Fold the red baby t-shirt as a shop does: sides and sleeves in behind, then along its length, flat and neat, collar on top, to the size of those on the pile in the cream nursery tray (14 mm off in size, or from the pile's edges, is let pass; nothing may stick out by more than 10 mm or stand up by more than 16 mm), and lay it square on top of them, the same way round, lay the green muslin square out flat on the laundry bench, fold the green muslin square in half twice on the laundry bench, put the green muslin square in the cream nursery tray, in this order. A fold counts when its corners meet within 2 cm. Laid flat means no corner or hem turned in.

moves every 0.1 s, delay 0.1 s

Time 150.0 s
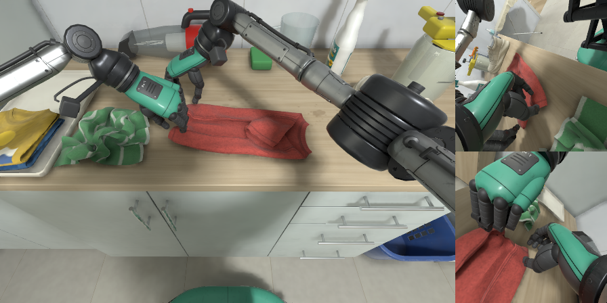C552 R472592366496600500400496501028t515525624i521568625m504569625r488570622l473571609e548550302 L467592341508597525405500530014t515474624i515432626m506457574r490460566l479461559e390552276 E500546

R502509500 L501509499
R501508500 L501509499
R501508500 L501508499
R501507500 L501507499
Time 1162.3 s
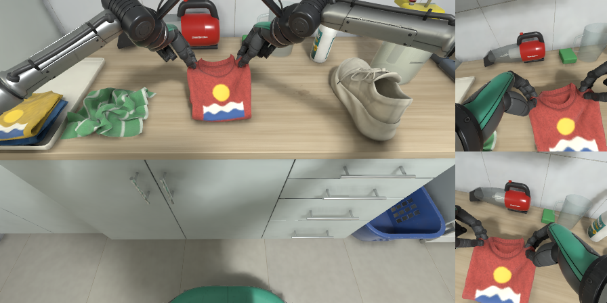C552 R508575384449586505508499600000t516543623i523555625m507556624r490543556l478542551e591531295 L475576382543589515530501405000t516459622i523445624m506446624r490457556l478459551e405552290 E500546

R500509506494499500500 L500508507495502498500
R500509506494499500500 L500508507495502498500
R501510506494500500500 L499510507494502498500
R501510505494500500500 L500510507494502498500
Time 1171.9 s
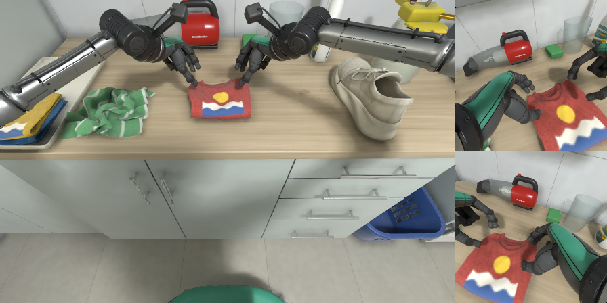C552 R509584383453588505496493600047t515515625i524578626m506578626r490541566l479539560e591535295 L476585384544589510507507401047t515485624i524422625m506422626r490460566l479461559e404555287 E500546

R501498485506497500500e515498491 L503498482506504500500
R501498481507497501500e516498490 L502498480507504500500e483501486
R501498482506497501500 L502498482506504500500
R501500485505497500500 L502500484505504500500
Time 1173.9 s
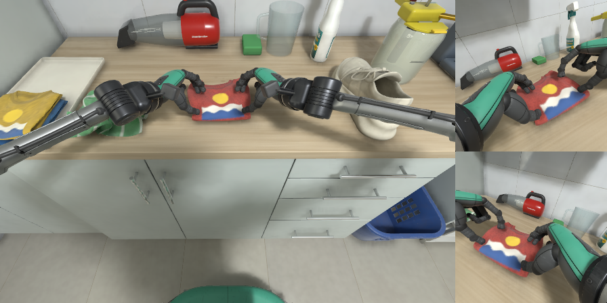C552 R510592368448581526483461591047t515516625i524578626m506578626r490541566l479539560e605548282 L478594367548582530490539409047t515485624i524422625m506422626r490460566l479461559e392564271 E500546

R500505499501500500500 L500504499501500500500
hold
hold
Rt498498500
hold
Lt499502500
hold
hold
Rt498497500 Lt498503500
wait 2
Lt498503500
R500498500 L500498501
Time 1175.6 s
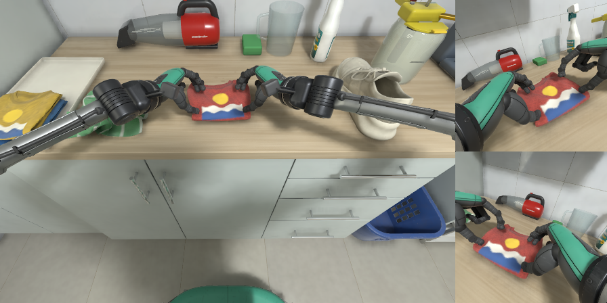C552 R510590368448581526484461591049t513513624i524578626m506578626r490541566l479539560e606548281 L478591367549582531491539408049t514486624i524422625m506422626r490460566l479461559e392564270 E500546

R499492500496501499500t502502500 L499492501496499501500
R500494502495501499500i500498499m500499499 L499494503495498501500i500501500m500501500e500490507
R502496504494502498500t502507499i500495499m500496499r500500499l500500499 L496496504494497501500t501492500i500504500m500504499r500500499
R504497507494503497500t501502500i500497500m500498500r499500500l501500500 L493497506494496501500t500498500i500502500m500503500r500500501
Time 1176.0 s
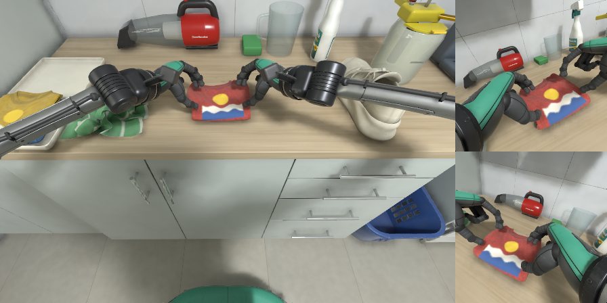C552 R510587369449583522486467593047t514515624i524577625m506577625r490541566l479539560e605543283 L478588368547584526493533406048t515485624i524422625m506423626r490460566l479461559e391560273 E500546

R506499509495504497500t501506500i500498500m500498500 L490499508494495502500t501494499i500503499m500503499r500500501
R507498510495505496500t501516498i499492499m500492499r500500498l500501498 L488499511494493503500t501484497i499509499m500509498r500500498l500500498
R509499512495505496500t500504500i500497500m500496500r501500500l500501500 L487499513494492503500t500496500i500504500m500503500r499500500l500500501
R508499513495505496500t499502500i500497500m500496500l500500501 L487499513495491503500t499498501i500503501m500503501r500500501l500500501
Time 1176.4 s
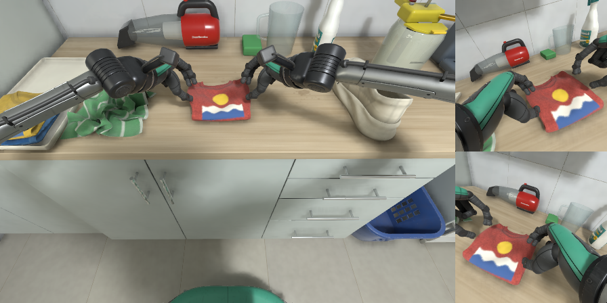C552 R513587372455587518490475596029t516526623i523570625m506571624r490540565l479539559e603538286 L473588372542588522501524403029t516473623i523429625m506430624r490460565l479461558e393558276 E500546

R508500513495506496500t500503500i500498500m500498500r500500501l500500501 L488499513495492503500t500498500i500502500m500502500r500500501l500500501
R507501512495506496500t500499501i500499501m500499501 L490500513495493503500t501484496i499508498m500509497r500500497l500500497
R507502512495506496500t500506499i500497500m500497500 L491502513495493503500t500499500i500501500m500501500r500500499l500501500
R507504513495505497500t501516496i499491498m500491498r500500497l500500498 L493504513495493502500t500494499i500504500m500503500r500500499l500500499
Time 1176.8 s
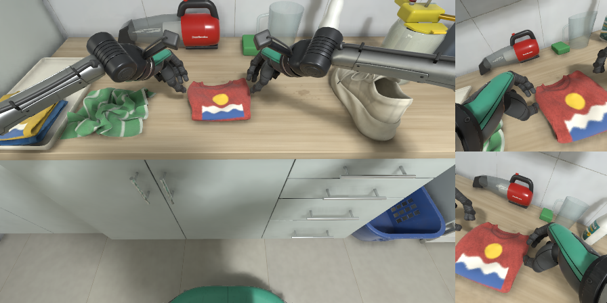C552 R517587378461591514497483599027t515527624i523569626m506569625r490540566l479539559e600536289 L468588377536591520512516402016t516466622i523435624m506435623r490460564l479461558e396557280 E500546

R507505513496505497500t500502500i500498500m500499500r499500500l500499500 L493505513496494502500t499508502i501498501m500497502r500500502l500500502
R506506512497504497500t501508498i500495499m500496499r500500499l501500499 L494506511496495502500t500498500i500501500m500502500r500500501l501500500
R505507509497503498500t499490502i501504501m500503501r500500502l501500501 L495507508497496502500t500506502i500498501m500498501r500500501l501500501
R502507505497502499500m500502501e494498504 L497507505497497501500
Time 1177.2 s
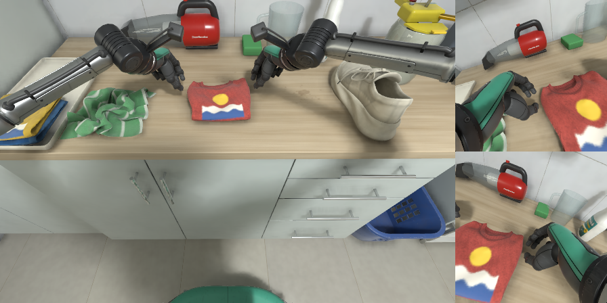C552 R520590383466593511503490599013t516535622i523563625m506564624r490540565l479539559e595535292 L465591382532593516520510402019t515469623i524434625m506435625r490460566l479461559e400557283 E500546

R501506502497501500500l500500501 L499507503497499500500
R500506501498501500500 L500507501498500500500
R500507500498500500500 L500506500498500500500
R500507500 L500507499
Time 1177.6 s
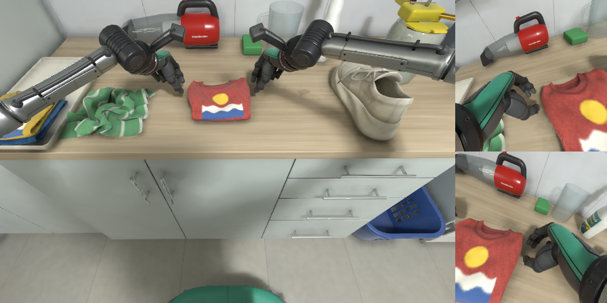C552 R520593384466594507505494600024t515527624i524567625m506567625r490540566l479539560e593535294 L464594383532594513521506402025t515473625i523433626m506433625r490460566l479461559e402557285 E500546

R500507500 L500507500
R500508499 L500508500
R500509499 L500508499
R500507500 L500506499
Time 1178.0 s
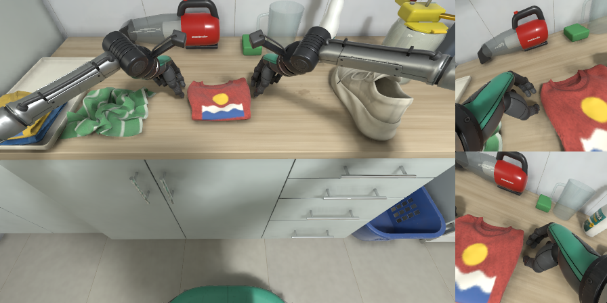C552 R520596384466594507505495600024t515527624i524567625m506567625r490540566l479539560e592537294 L464597383532594512521505402025t515473625i523433626m506433625r490460566l479461559e402558285 E500546

L500503500
hold
R500499499
hold
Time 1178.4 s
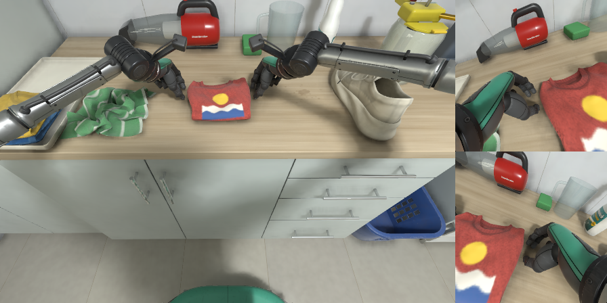C552 R520598384466594507505495600024t515527624i524567625m506567625r490540566l479539560e592538294 L464599383532594512521505402025t515473625i523433626m506433625r490460566l479461559e403559285 E500546

hold
R499500500 L501499500
R498500500 L503499500
R497500500 L504499500
R497499500500501500500 L504500500
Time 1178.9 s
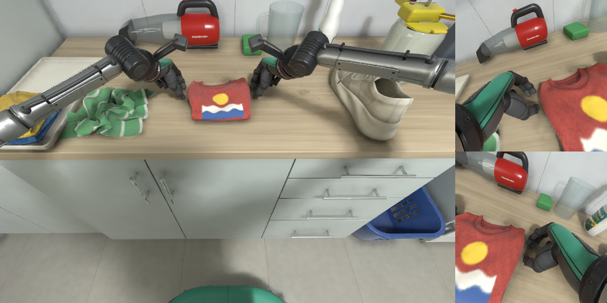C552 R520598384466594507505495600024t515527624i524567625m506567625r490540566l479539560e592538294 L465598383532594512521505402025t515473625i523433626m506433625r490460566l479461559e403559285 E500546

R497499500 L503500500
R496500500 L503500500
R497500500 L503499500
R497500500 L504499499
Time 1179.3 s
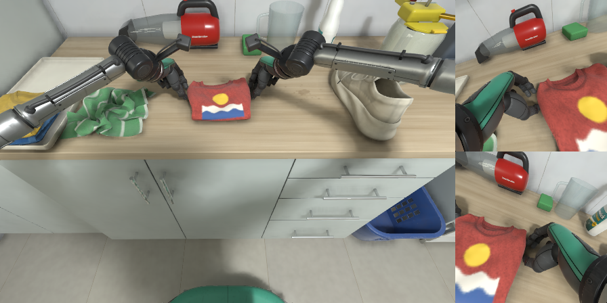C552 R518598384466594507505495600024t515527624i524567625m506567625r490540566l479539560e591538295 L466599383532594512521505402025t515473625i523433626m506433625r490460566l479461559e404559285 E500546

R497499500 L504499499e500497502
R497499499 L504500500
R497499499 L503500500
R497500500 L503499500
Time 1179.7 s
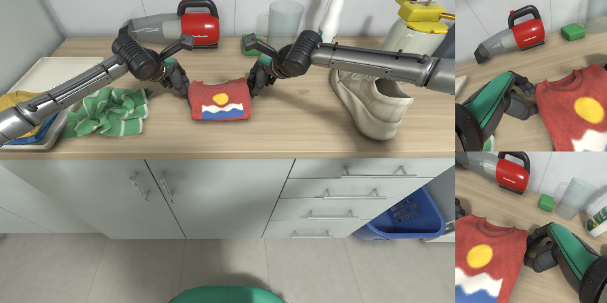C553 R517597384466594507505495600024t515527624i524567625m506567625r490540566l479539560e590538295 L468598383532594512521505402025t515473625i523433626m506433625r490460566l479461559e404559286 E500546

R497500500500501500500 L504499500
R496500499 L504499500
R496499499 L504500499
R497499500 L503500499
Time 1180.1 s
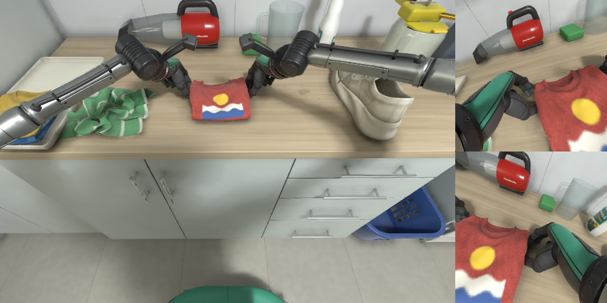C553 R515597384466594507506495600024t515527624i524567625m506567625r490540566l479539560e589538296 L469598383532594512521505402025t515473625i523433626m506433625r490460566l479461559e405559287 E500546

R497499500 L503500500
R497500500 L503499500
hold
hold
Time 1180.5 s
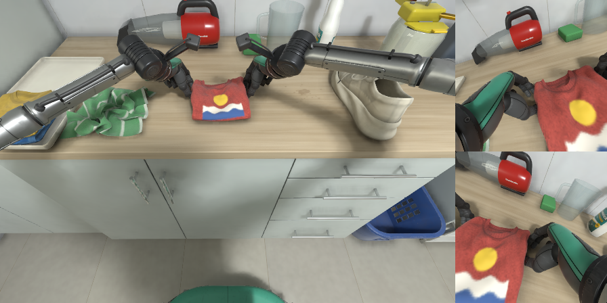C553 R514597384466594507506495600024t515527624i524567625m506567625r490540566l479539560e588538296 L471598383532594512521505402025t515473625i523433626m506433625r490460566l479461559e406559287 E500546

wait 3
R502499500 L499500500
R504499500500501500500e502496499 L497500500
R504499499 L496500500
R504500499 L496499500500499499500
